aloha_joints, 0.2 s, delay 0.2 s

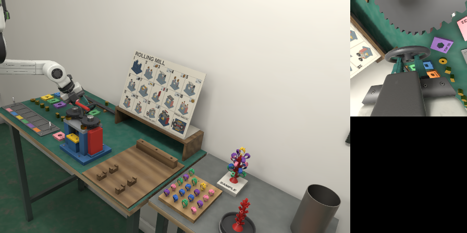R joints -99 67 103 101 -69 -50 106, 751 249 128, 53 -11 -84, -78 32 -53, 31. Torso joints 572. Base. Camera 180 -851 741, 66 59 -46, 71 -70 12
[-1.727, 1.169, 1.795, 1.760, -1.204, -0.876, 1.855, 0.33, 0.572, 0.000, 0.000, 0.000]

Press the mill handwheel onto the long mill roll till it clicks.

[-2.015, 0.935, 1.842, 1.537, -1.878, -1.043, 2.452, 0.00, 0.572, 0.000, 0.000, 0.000]
